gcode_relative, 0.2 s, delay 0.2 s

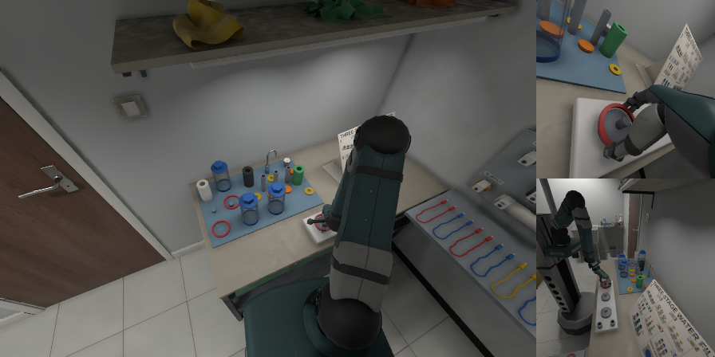R 434 -169 61, 0 0 -100, 89 -45 0, 79, tips 15 1 124, 24 95 126, 6 95 125. Base. Head -10 49. Camera 17 159 893, 65 -11 -75, -17 -98 0

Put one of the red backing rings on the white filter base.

G91 G1 X0.1 Y-0.2 Z-7.0 A0.0 B0.0 C0.0 S63.6
